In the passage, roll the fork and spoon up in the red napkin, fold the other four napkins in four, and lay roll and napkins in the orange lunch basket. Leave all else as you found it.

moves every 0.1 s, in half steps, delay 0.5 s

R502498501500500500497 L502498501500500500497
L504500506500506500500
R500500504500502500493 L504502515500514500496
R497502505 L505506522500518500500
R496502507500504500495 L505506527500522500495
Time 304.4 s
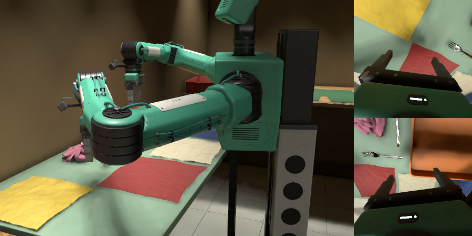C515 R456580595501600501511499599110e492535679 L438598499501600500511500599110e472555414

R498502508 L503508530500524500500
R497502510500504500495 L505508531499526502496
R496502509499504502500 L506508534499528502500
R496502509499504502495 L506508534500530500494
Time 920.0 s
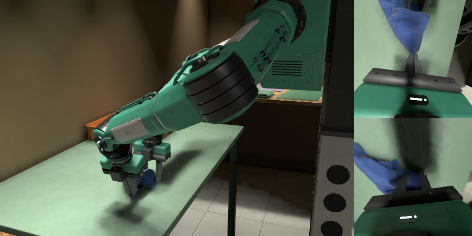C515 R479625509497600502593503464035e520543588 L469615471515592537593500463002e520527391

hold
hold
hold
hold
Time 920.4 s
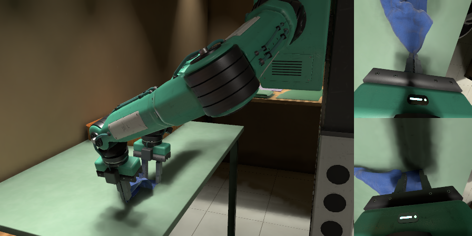C515 R479625509497600502593503464035e520543588 L466616464511595528593500464002e520523390

R504502502498500499500
R504502502497500496500
R504504502
R502504501500500500496
hold
R504504502500500500496
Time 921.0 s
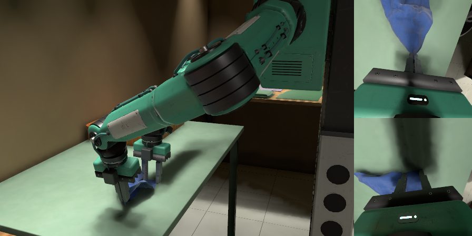C515 R479625509497600502593503464035e520542588 L465616461510596525593500464002e520523390

hold
R501504503500500500496
hold
hold
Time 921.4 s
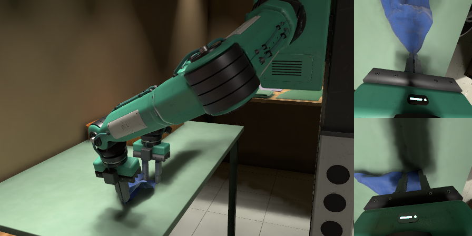C515 R479625509499600501593501464031e520543588 L465616462510596526593500464002e520523390

hold
hold
hold
hold
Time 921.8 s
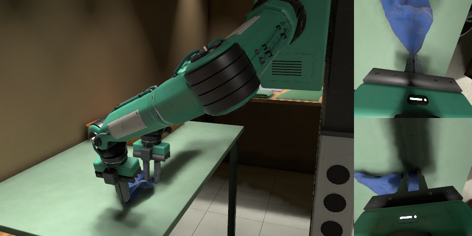C515 R479625509499600500593501464024e520543588 L465616462510596526593500464002e520523390

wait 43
R504504502500500500496
hold
R502504501500500500496
R501504503500500500496
hold
R504504502
R504504502500500500496
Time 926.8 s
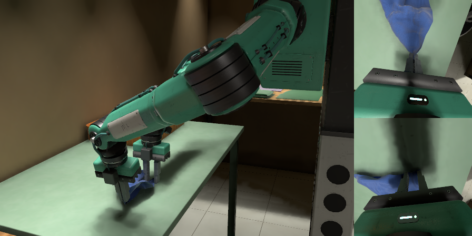C515 R479625509499600500593501464022e520543588 L465616462510596526593500464002e520523390

hold
R504504502500500500497
hold
R504504502500500500497
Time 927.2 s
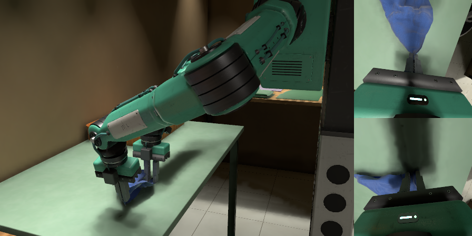C515 R479625509499600500593501464016e520543588 L465616462510596526593500464002e520523390

hold
R503504504500500500497
hold
hold
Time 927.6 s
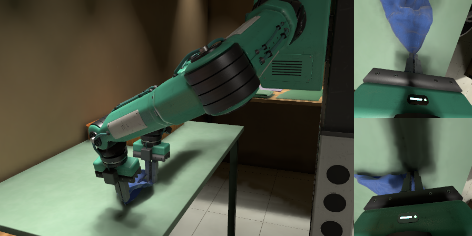C515 R479625509499600500593501464009e520543588 L465616462510596526593500464002e520523390

R503506504500500500505
hold
R503504504
hold
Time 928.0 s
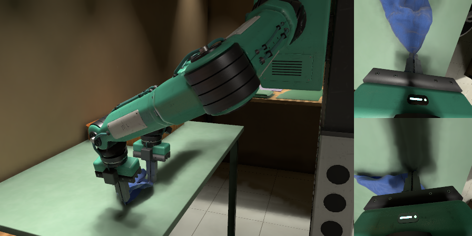C515 R479625509499600500593501464002e520543588 L465616462510596526593500464002e520523390

hold
R502474505 L495476502491500505500
R501442507501502498500 L485452504482500509500
R504422506 L487436505480500508500
R507418508 L494432504481500506500
R509416513 L501428507484500505500
R511418519 L507426512487500505500
R512420521 L511424519489500504500
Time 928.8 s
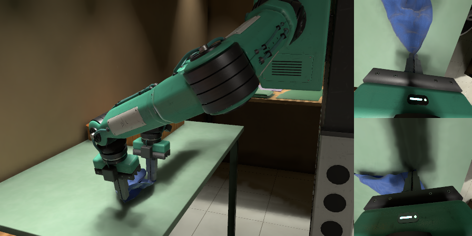C515 R479623509499600500593501464002e520542589 L465614462509597523593500464002e520522390

R514422525 L514422525489500504500
R517426529 L517426529490500502500
R517430533 L517430533493500501500
R518438536 L520438537
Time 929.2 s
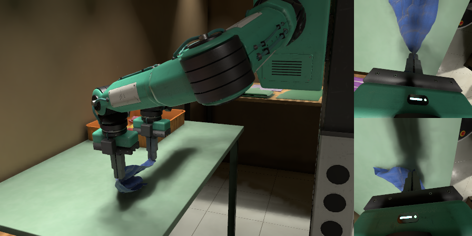C515 R480604511499600500593501463002e516534595 L463598463503600509593500464002e519519390

R521446539 L523446540497500501500
R530454548 L529454550
R535456560 L533458561
R539460570 L539460570
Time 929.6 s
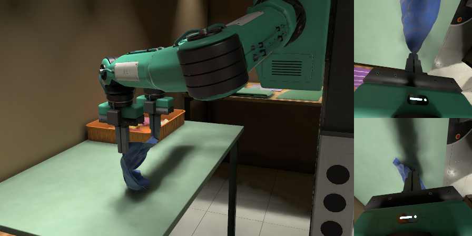C515 R483588517499600500593501463002e514525603 L465582468500600501593500464002e517517391

R542462577e520490577 L543462575
R543466575 L545466576e448538555
R542470570 L542470572e444516555
R535476560 L535476560e449498544
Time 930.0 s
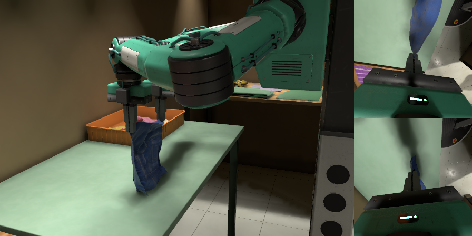C515 R488577526499600500593501463002e514519613 L470571477500600500593500464002e512521394

R529480545 L527480545e461494534
R517488524 L517488524e480496519
R507496508
hold
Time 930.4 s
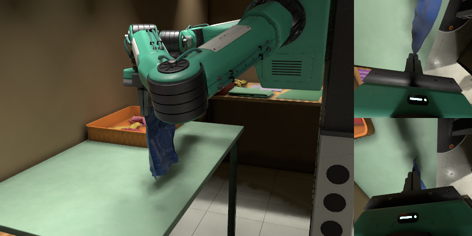C515 R497569542499600500593501463002e518516629 L479564493499600500593500464002e503531405

hold
hold
hold
R503498504
